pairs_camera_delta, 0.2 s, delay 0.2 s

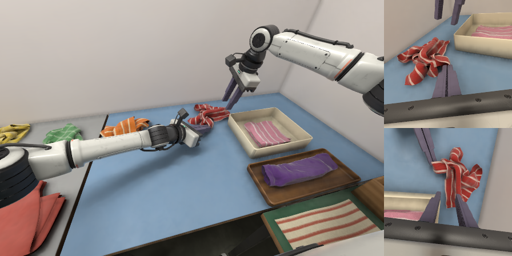R 153 -109 601, -20 56 81, -21 -83 52, 38. L 65 2 618, 65 -10 75, 69 49 -54, 2. Base. Head -15 42. Camera 439, 0 -74 -67

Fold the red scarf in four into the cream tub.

R: position x=-16 y=+12 z=-9 rotation rx=-1.4 ry=-1.1 rz=-2.4 | L: position x=-43 y=+5 z=-39 rotation rx=-6.1 ry=-3.7 rz=+5.5 grip=-2 | base forward=+0 left=+0 turn_left=+0.0 | head pan=-0.1 tilt=+0.0
